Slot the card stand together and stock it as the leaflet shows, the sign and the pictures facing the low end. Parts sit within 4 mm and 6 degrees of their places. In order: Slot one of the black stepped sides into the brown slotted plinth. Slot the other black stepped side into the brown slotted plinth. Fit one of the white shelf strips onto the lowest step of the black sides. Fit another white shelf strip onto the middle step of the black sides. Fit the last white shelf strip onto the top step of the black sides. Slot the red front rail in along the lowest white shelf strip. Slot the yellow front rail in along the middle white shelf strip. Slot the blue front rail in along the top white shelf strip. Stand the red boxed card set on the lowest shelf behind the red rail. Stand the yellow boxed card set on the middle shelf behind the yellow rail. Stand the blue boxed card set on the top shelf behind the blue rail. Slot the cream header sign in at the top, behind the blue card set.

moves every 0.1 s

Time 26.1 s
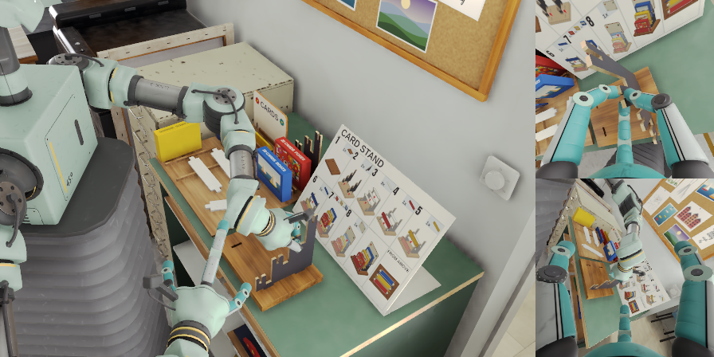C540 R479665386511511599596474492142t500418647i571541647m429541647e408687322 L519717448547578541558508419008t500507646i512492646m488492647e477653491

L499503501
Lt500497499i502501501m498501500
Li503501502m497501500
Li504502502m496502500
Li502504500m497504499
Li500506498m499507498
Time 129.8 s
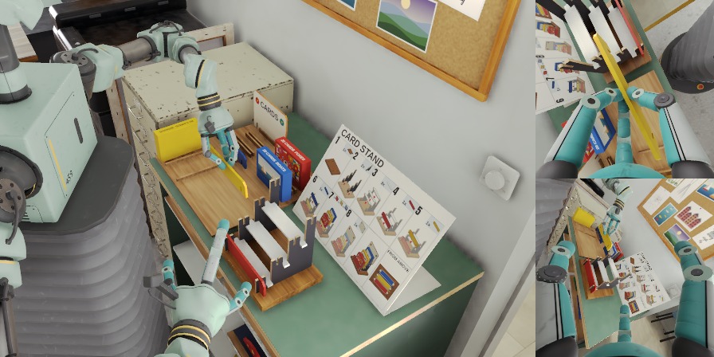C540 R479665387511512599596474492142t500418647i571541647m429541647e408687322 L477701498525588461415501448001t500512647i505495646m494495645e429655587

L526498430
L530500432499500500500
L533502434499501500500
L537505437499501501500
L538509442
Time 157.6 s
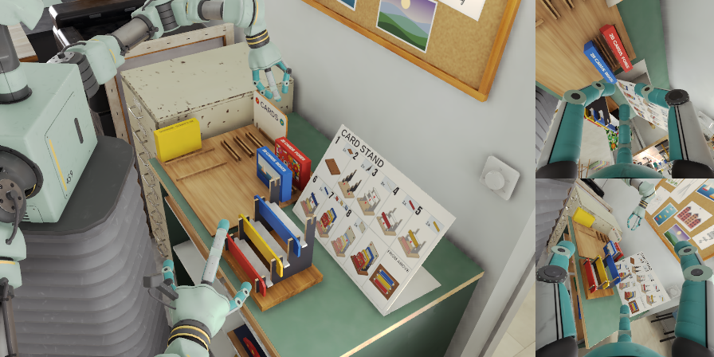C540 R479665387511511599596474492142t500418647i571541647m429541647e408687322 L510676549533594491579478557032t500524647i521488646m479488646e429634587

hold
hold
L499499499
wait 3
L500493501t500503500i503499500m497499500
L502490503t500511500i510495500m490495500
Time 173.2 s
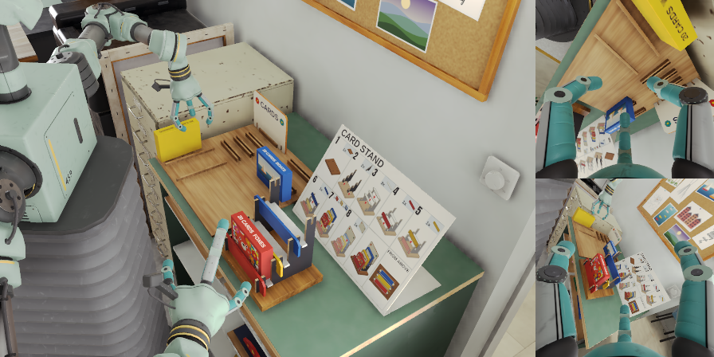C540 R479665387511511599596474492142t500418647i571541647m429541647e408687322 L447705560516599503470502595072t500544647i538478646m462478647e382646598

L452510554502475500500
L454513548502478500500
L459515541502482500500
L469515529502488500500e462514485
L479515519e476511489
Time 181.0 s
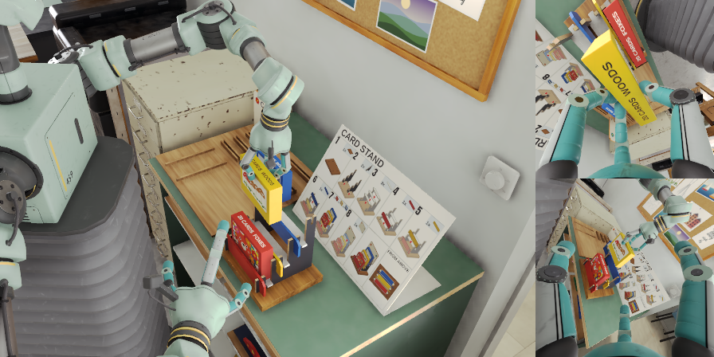C540 R479665386511511599596474492142t500418647i571541647m429541647e408687322 L502682467487598513414495450026t500531647i509487642m491487642e473615523

L514514478
L506513491t500485495i499507498m501507498
hold
hold
hold
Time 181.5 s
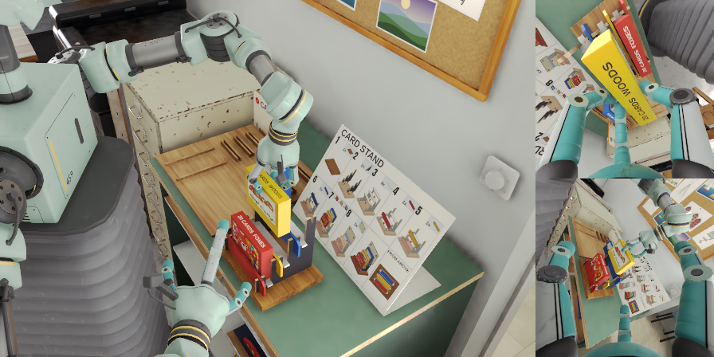C540 R479665387511512599596474493142t500418647i571541647m429541647e408687322 L505686463486598512415495447026t500531647i509487641m491487642e475619516

hold
hold
hold
hold
L498498503
hold
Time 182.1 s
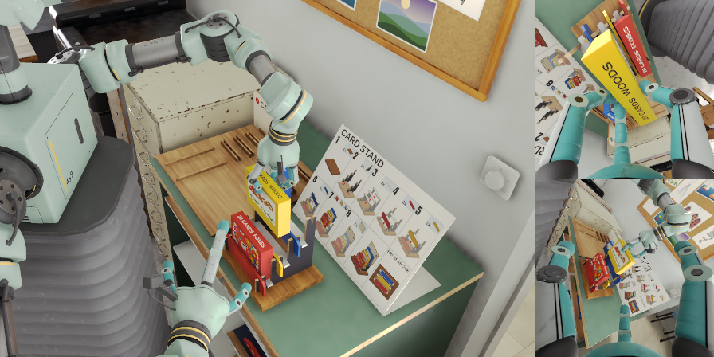C540 R479665386511511599596474492142t500418647i571541647m429541647e408687322 L505686463486598512415495447026t500531647i509487641m491487642e475619516

hold
hold
hold
L500501502500499501500
L501504503499498502500
L501507503
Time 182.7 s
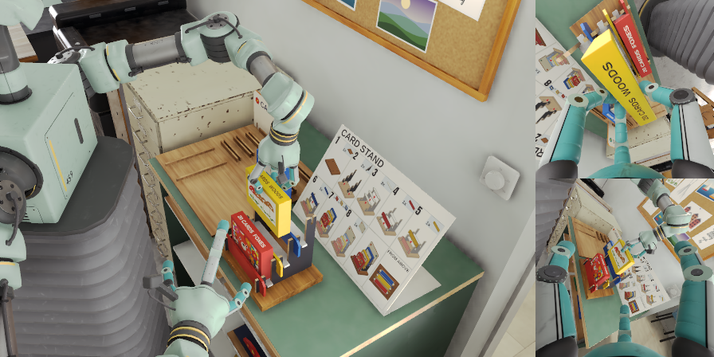C540 R479665386511511599596474492142t500418647i571541647m429541647e408687322 L505687464485598512416494446026t500531647i509487641m491487642e475620516

L500509503
L499511502
L499513502
L499517501
L499522501
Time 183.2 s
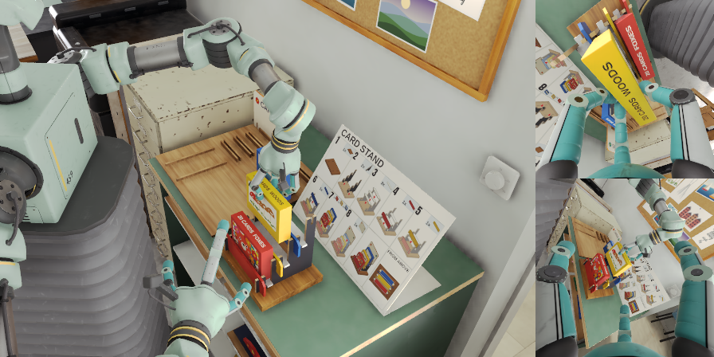C540 R479665386511511599596474492142t500418647i571541647m429541647e408687322 L506693464484598511416493446026t500531647i509487641m491487642e476624516

L498527501
L498528501
L498528501
L499526502
L498522501
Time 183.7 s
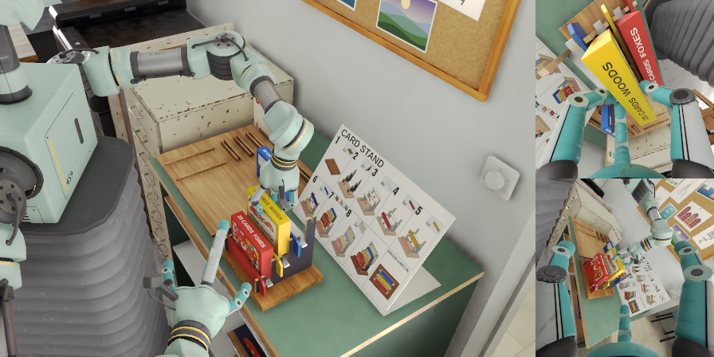C540 R479665386511511599596474492142t500418647i571541647m429541647e408687322 L506705464484598511416493446026t500531647i509487641m491487642e477631516

L499517501
L499511501
L499507501i498506498
hold
hold
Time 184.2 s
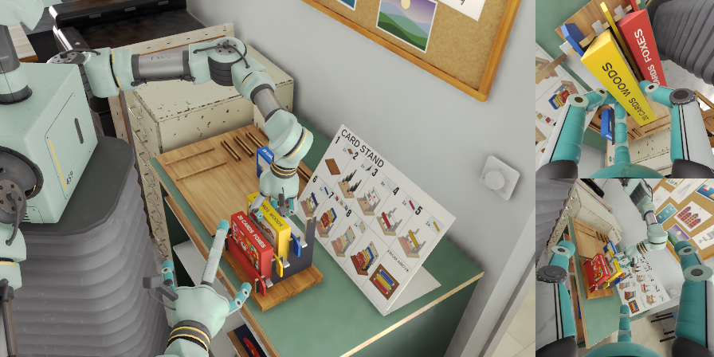C540 R479665386511511599596474492142t500418647i571541647m429541647e408687322 L506710464484598511416493446026t500531647i509486641m491486642e478635516

hold
Lt500489497i499504499m501504499
Lt500496499i500502500m500502500
L499500502t500501500i501500500m499500500
Lt500502500i502499500m498499500
Lt500503499i503499500m497499500
L498499501t500504500i505498501m495498501
Lt500511499i519494503m481494503
Lt500511499i523493504m477493504
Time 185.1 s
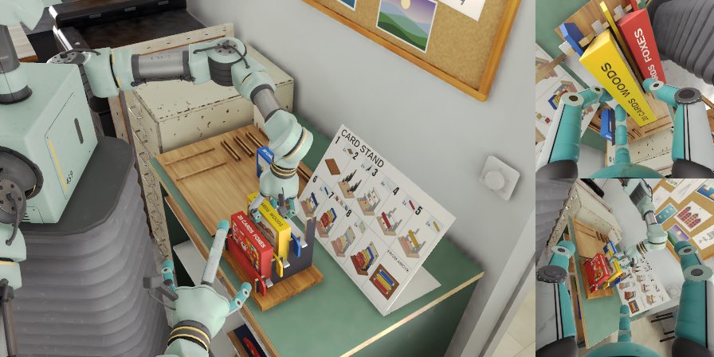C540 R479665386511511599596474492142t500418647i571541647m429541647e408687322 L506710464484598511416493446046t500541647i520482643m480482644e478635516

Lt500506500i521494504m479494504
Li513497502m487497502
hold
Li503500500m497500500
hold
hold
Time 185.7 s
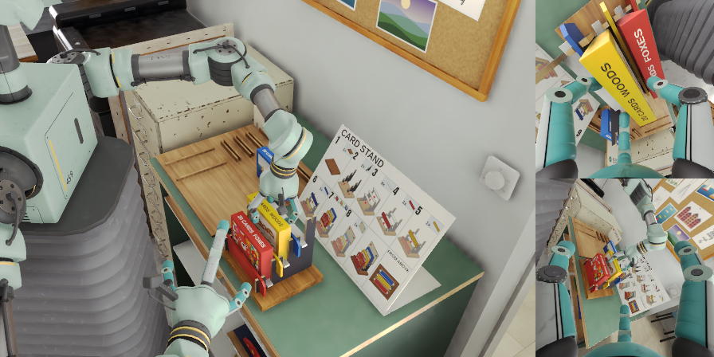C540 R479665386511511599596474492142t500418647i571541647m429541647e408687322 L505710464484598511416493446070t500544647i537478646m463478646e478635516

L499493501m499500500
L499485501
L499473501
L498464504
L498459517498500499500
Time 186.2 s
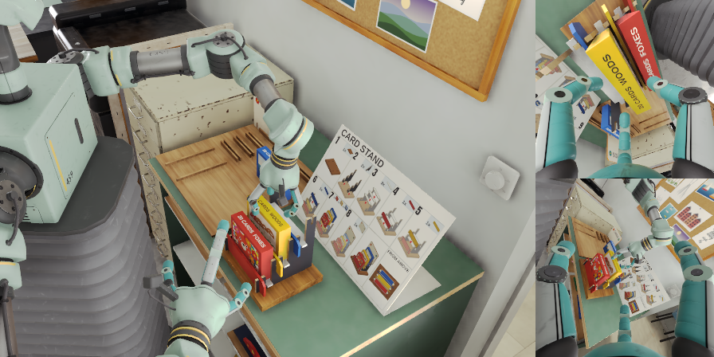C540 R479665386511511599596474492142t500418647i571541647m429541647e408687322 L506702464485598511416493446071t500544647i537478646m462478646e477631516

L498461534495500497500e490480540
L497471553491500494500e484491565
L497482566488500491500e476504582
L496493572486500490500
L496500574485500489500
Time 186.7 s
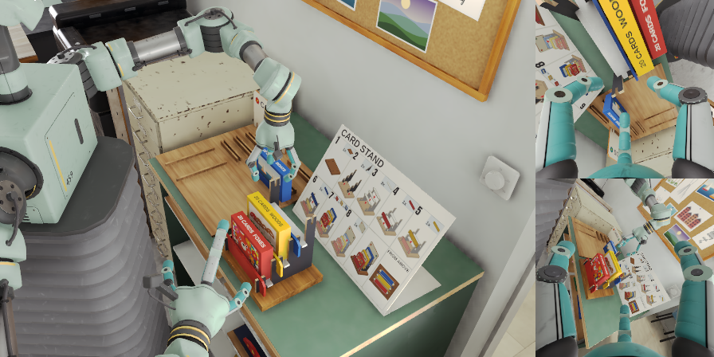C540 R479665387511511599596474493142t500418647i571541647m429541647e408687322 L505693486495600497416494447071t500544647i537478646m462478646e470627542

L496505573484500488500
L497507573484500488500
L497510573485500488500
L498513573485500488500
L498517572485500488500
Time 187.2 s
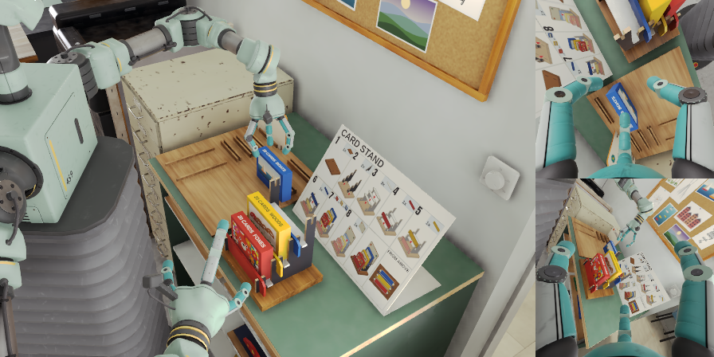C540 R479665386511511599596474492142t500418647i571541647m429541647e408687322 L505697515511596475415496448071t500544647i537478646m462478646e448639574

L499521571485499488500
L499526568485499488500
L500531564485499488500
L501536553487500489500
L503538540490500491500
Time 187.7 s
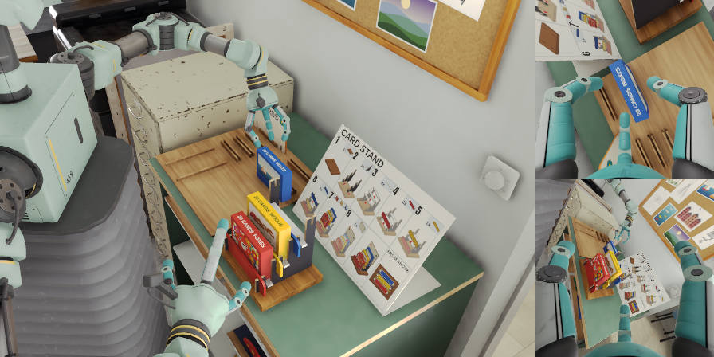C540 R478665387511512599596474492142t500418647i571541647m429541647e408687322 L506709540525586456415498448071t500544647i537478646m462478646e426649589

L503534524494500494500
L503526511497500496500
L502515503
hold
L499501499
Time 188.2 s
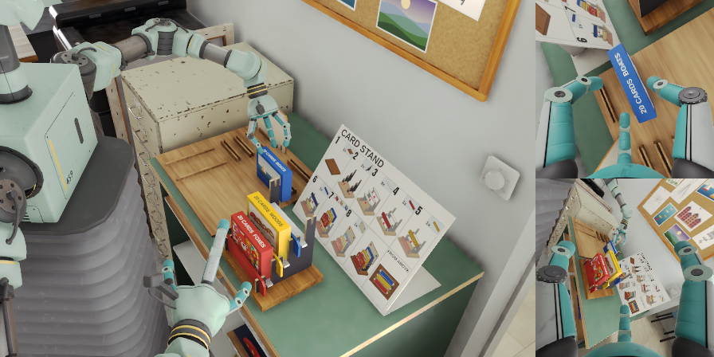C540 R479665387511512599596474492142t500418647i571541647m429541647e408687322 L508718544529583452415500448071t500544647i537478646m462478646e423654590

hold
hold
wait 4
L499498498
hold
hold
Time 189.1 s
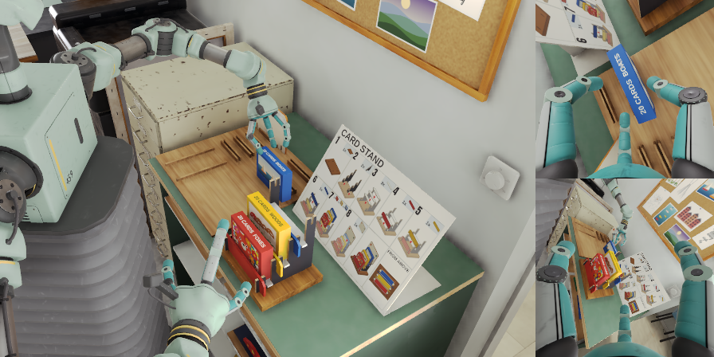C540 R479665387511512599596474492142t500418647i571541647m429541647e408687322 L508718544529583452415500448071t500544647i537478646m462478646e423654590

hold
hold
L501507497
L502516494
L504527491
L504531490
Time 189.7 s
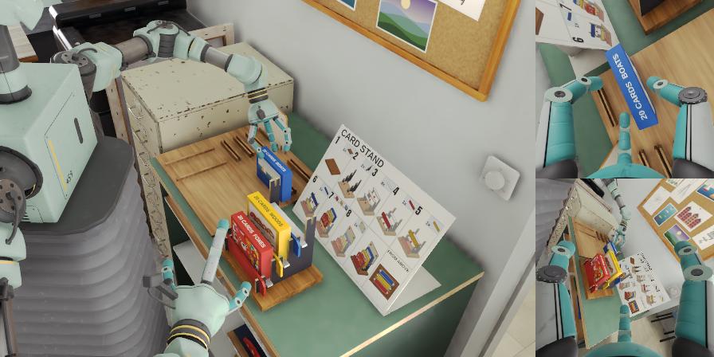C540 R479665387511512599596474492142t500418647i571541647m429541647e408687322 L508722542529583452415500448071t500544647i537478646m462478646e425656588

L504531491
L503528493
L502518495
L500509497
hold
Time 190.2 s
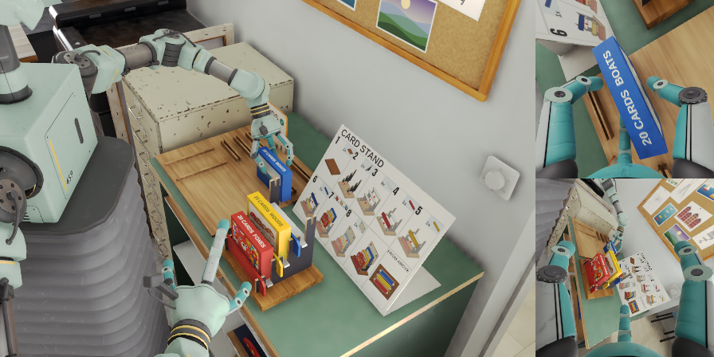C540 R479665387511512599596474492142t500418647i571541647m429541647e408687322 L510732539529583452415500448071t500544647i537478646m462478646e428660586

hold
hold
L499499500
Lt500491499i493504500m507504500
Lt500487499i490506500m510506500
Lt500487499i490506500m510506500
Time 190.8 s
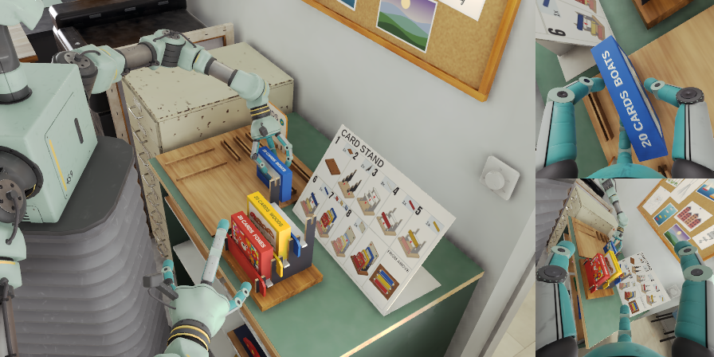C540 R479665387511512599596474492142t500418647i571541647m429541647e408687322 L510732539529583452415500448059t500537647i532481646m467481646e428661586

Lt500488500i490506500m510506500
Lt500498499i498501499m503502499
Lt500490496i488508495m513507495
Lt500481491i478514488m523514488
Lt500476490i474516486m526516486
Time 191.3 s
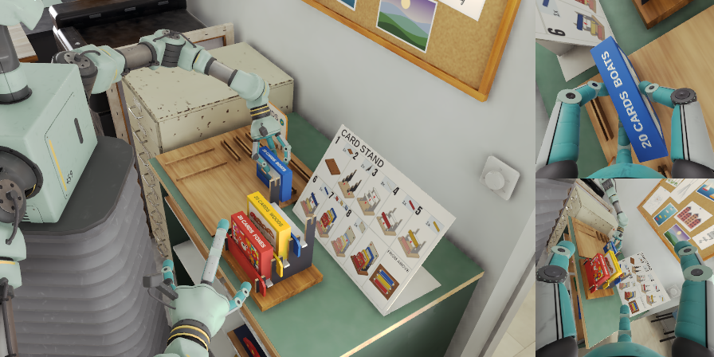C540 R479665387511512599596474492142t500418647i571541647m429541647e408687322 L510733539529583452415500448038t500530646i521485644m480485644e428661586

Lt500476489i481516489m518515489
Lt500472488i487517492m512516492
Li493518494m508517494
Lt500474489i493519494m507518494
Lm507519493
